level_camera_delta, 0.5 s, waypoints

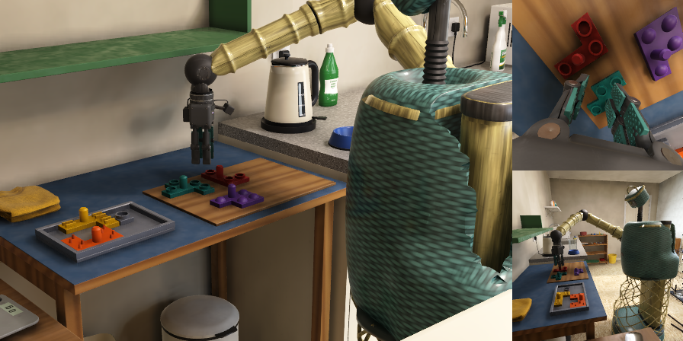R -143 609 1921, 0 100 0, -10 0 -100, 41. Camera 709, 0 32 95, 100 0 0

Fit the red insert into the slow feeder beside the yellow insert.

R542512548500525499500
